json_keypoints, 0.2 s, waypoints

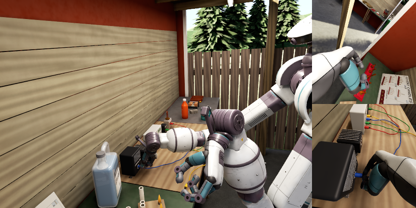R 858 -28 840, 45 26 -86, -17 -92 -36, 0, tips 23 46 133, 27 67 136, 9 55 86. L 482 545 1200, 79 31 -54, 54 -77 35, 10, tips 24 -37 133, 26 -80 135, 9 -54 92. Base. Camera 355 1034 1599, 33 -90 -28, -94 -32 -7
{"right": {"points": [804.4, -58.2, 942.3, 860.0, -18.4, 843.2, 856.6, -36.8, 835.9], "thumb": [22.8, 46.5, 133.5], "index": [27.5, 66.9, 135.8], "middle": [8.9, 54.7, 85.7]}, "left": {"points": [387.6, 508.0, 1264.0, 489.9, 533.1, 1204.8, 473.9, 556.2, 1194.4], "thumb": [23.9, -36.7, 133.3], "index": [25.9, -79.7, 135.4], "middle": [8.9, -54.5, 92.3]}, "base": [0.0, 0.0, 0.000]}

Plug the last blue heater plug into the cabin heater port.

{"right": {"points": [814.7, -61.3, 942.6, 871.1, -20.4, 844.3, 867.8, -39.4, 836.7], "thumb": [24.8, 56.5, 128.5], "index": [29.4, 54.9, 129.8], "middle": [8.9, 54.7, 83.7]}, "left": {"points": [391.3, 508.6, 1262.8, 493.4, 533.3, 1202.7, 477.1, 556.7, 1192.3], "thumb": [23.9, -36.4, 133.7], "index": [25.6, -79.7, 135.3], "middle": [8.9, -54.5, 91.8]}, "base": [0.7, 0.0, 0.001]}
